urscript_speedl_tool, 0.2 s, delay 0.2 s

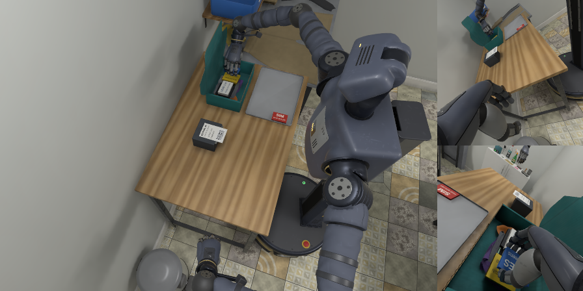R 78 1121 1022, 6 99 -10, -35 -7 -93, 44, tips 16 16 125, 21 75 125, 4 75 125, -12 73 122, -28 72 109. L -28 1052 120, -1 100 0, -8 0 -100, 38, tips 15 -20 125, 21 -73 125, 4 -73 126, -13 -73 121, -28 -76 109. Base. Camera 1217, -1 89 46, 100 1 0

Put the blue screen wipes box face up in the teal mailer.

speedl(in_tool([-0.006, -0.001, 0.069, 0.00, 0.00, 0.00]), a=5) # right
rq_move(179) # right
set_thumb([0.000, 0.000, 0.000]) # right
set_index([0.000, 0.000, 0.000]) # right
set_middle([0.000, 0.000, 0.000]) # right
set_ring([0.000, 0.000, 0.000]) # right
set_little([0.000, 0.000, 0.000]) # right
speedl(in_tool([0.000, 0.000, 0.000, 0.00, 0.00, 0.00]), a=5) # left
rq_move(153) # left
set_thumb([0.000, 0.000, 0.000]) # left
set_index([0.000, 0.000, 0.000]) # left
set_middle([0.000, 0.000, 0.000]) # left
set_ring([0.000, 0.000, 0.000]) # left
set_little([0.000, 0.000, 0.000]) # left
set_base([0.000, 0.000, 0.00])
